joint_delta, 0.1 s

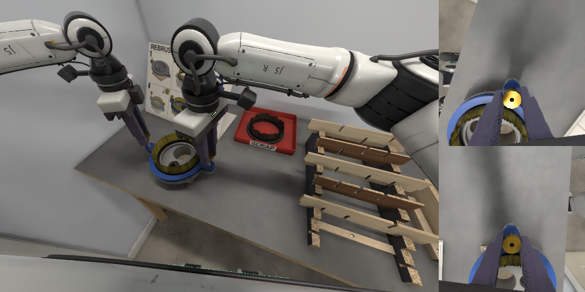R joints 95 3 -82 90 -84 98 -157, 389 59 120, -1 -1 -100, -91 42 0, 26. L joints 111 54 -104 105 -77 91 155, 445 269 119, -1 0 -100, 96 28 0, 27. Torso joints 340. Base. Head 5 49. Camera 148 7 446, 65 6 -76, 9 -100 0

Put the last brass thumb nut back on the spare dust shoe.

R493502494505491492502474 L493501497505491489511473 B500500500 E500500
